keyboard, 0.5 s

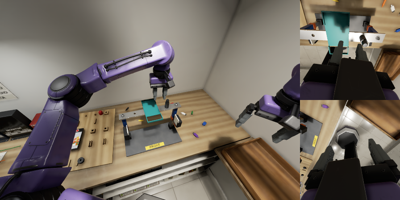R 363 326 197, 0 100 0, 84 0 -55, 94. L 47 358 405, 0 100 1, 99 -1 12, 36. Base. Camera 683, 0 69 73, 100 0 0

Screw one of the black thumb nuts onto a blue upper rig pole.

L> a110 f19 s26 q1 z8
